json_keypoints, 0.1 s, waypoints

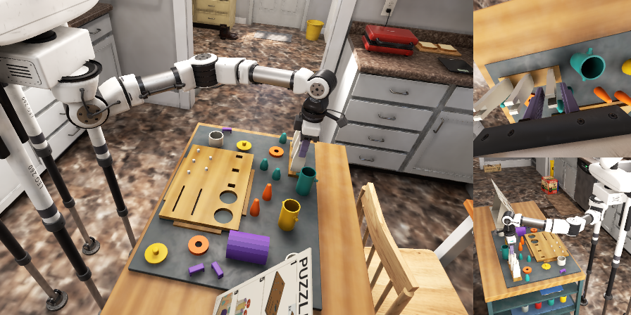R 870 108 116, -1 0 -100, 1 -100 0, 32. Base. Camera 748 -619 672, -9 75 -66, 98 17 7
{"arm": {"points": [871.3, 107.9, 235.9, 870.2, 134.4, 116.0, 870.6, 82.2, 115.9]}, "base": [0.0, 0.0, 0.000]}

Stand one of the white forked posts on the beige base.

{"arm": {"points": [870.4, 108.2, 236.3, 870.3, 118.2, 116.3, 870.3, 98.1, 116.3]}, "base": [-0.1, 0.3, 0.001]}
